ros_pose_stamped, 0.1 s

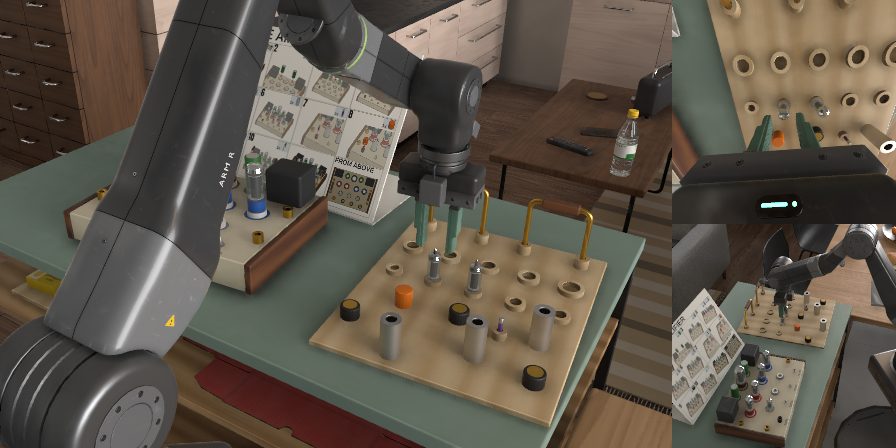R 452 414 84, 0 0 -100, 85 -52 0, 34. Base. Camera 233 -451 610, 7 87 -49, 100 -8 1
pose: {position: {x: 0.4520, y: 0.4141, z: 0.0839}, orientation: {x: 0.872, y: 0.490, z: 0.001, w: 0.001}}
gripper: {position: 0.0337}
base: {forward: 0.0000, left: 0.0000, turn_left: 0.000}

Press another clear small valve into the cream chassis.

pose: {position: {x: 0.4524, y: 0.4141, z: 0.0599}, orientation: {x: 0.872, y: 0.490, z: 0.002, w: 0.001}}
base: {forward: -0.0001, left: 0.0001, turn_left: 0.000}
